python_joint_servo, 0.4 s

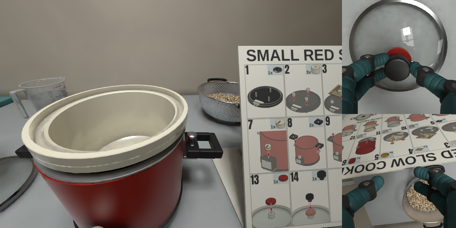R joints 91 89 -64 101 105 -99 -49, 437 -373 302, 0 0 -100, 11 99 0, 40, tips 0 -29 146, 12 28 147, -12 28 146. L joints 65 89 -74 115 -93 67 -150, 381 375 70, 0 -1 -100, -98 20 0, 26, tips 0 21 145, 12 -21 146, -12 -23 146. Torso joints 474. Base. Head -4 29. Camera 199 -6 272, 87 -6 -48, -7 -100 0
right.servo_j([1.588, 1.552, -1.109, 1.758, 1.831, -1.724, -0.853])
right.gripper.move(0.040)
right.move_thumb(0.000, -0.029, 0.146)
right.move_index(0.012, 0.028, 0.147)
right.move_middle(-0.012, 0.028, 0.146)
left.servo_j([1.142, 1.559, -1.284, 1.999, -1.625, 1.176, -2.615])
left.gripper.move(0.026)
left.move_thumb(0.000, 0.021, 0.145)
left.move_index(0.012, -0.021, 0.146)
left.move_middle(-0.012, -0.023, 0.146)
torso.move(0.474)
base.move(0.000, 0.000, 0.000)
head.move(-0.069, 0.505)

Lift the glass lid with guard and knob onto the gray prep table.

right.servo_j([1.588, 1.552, -1.109, 1.758, 1.831, -1.723, -0.853])
right.move_thumb(0.000, -0.029, 0.145)
right.move_index(0.012, 0.028, 0.146)
left.servo_j([1.137, 1.555, -1.286, 1.997, -1.631, 1.170, -2.612])
left.gripper.move(0.011)
left.move_thumb(0.000, 0.005, 0.139)
left.move_index(0.012, -0.009, 0.143)
left.move_middle(-0.012, -0.011, 0.142)
